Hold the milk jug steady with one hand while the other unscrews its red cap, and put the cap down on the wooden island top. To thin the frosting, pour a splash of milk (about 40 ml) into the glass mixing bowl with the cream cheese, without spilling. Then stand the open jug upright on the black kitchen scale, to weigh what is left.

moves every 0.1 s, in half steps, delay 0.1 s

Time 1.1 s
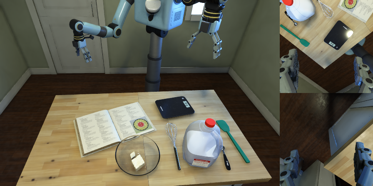C540 R405653522499600500575500434104e454622578 L569588424500600501426499567104e631523473

hold
R500504500 L499504502
R500514500e500516500 L499514502e500516500
R502530501e500532500 L500530500e500532500
R502546501e502546501 L500544500e500546500
R500554500e501548502 L500554500e502554499
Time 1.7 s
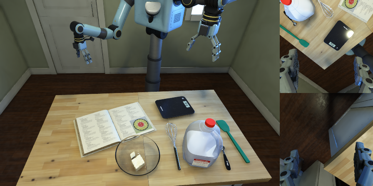C540 R405659522499600500575500434104e455628578 L569594424500600501426499567104e631528473

R499554502e501548502 L499554502e502554499
R499548502e499546502 L500548500e501548498
R500546500e500544500 L502544501e500546500
R500544500e500544500 L502544501e500546500
R502540501e500544500 L499540502e500544500
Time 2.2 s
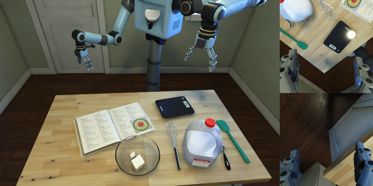C540 R405672522499600500575500434104e455639579 L569606424500600501426499567104e631541473

R500538500e500544500 L500540500e500542500
R499544502e500544500 L499542502e500546500
R499544502e500544500 L500544500e500548500
R502536501e499544498 L500536500e499542502
R500518500e497532497 L502520501e499528502
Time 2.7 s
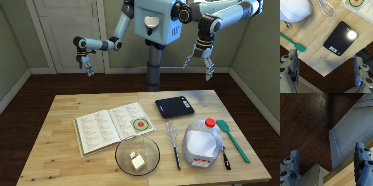C540 R405682522499600500575500434104e455650579 L569617424499600501426499567104e631552473

hold
hold
hold
hold
hold
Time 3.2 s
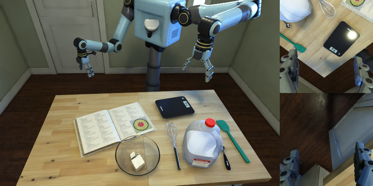C540 R405683522499600500575500434104e454652578 L569618424500600501426499567104e631554473

L504504476499496502466
L510508449497492503500
L515510415494488507500
L518512393492484508500
L522512380490482508500
